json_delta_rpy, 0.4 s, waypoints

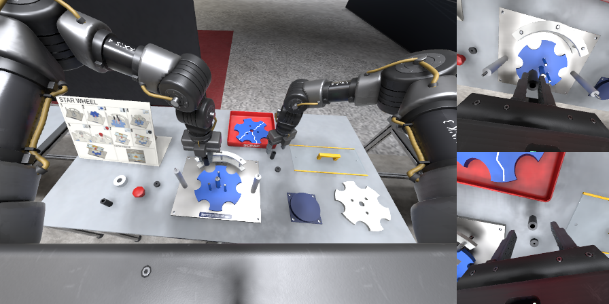R 554 -224 64, 0 1 -100, 35 -94 -1, 70. L 416 78 191, 0 1 -100, -8 -100 -1, 21. Base. Head 0 54. Camera 123 -1 639, 58 0 -81, 0 -100 0

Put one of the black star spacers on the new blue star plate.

{"right": {"position": {"x": 0.7, "y": 0.3, "z": -2.5}, "rotation": {"roll": 0.0, "pitch": -0.2, "yaw": 0.0}}, "left": {"position": {"x": 2.3, "y": -39.3, "z": -49.2}, "rotation": {"roll": -0.3, "pitch": -0.2, "yaw": 0.0}, "grip": 0.00}}
